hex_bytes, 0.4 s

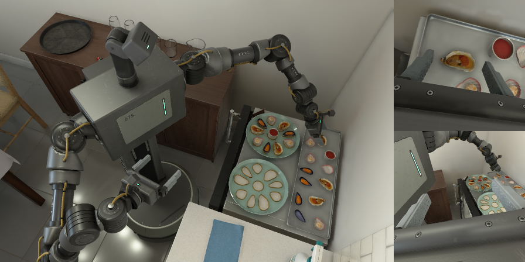R -107 835 402, 55 24 80, 83 -17 -52, 110. L 620 1231 763, 59 78 -20, -33 0 -94, 87. Base. Camera 1256, 0 84 54, 100 0 0

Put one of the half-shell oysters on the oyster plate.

8008008008008008000007BB7F08F98697FF77A346800800800
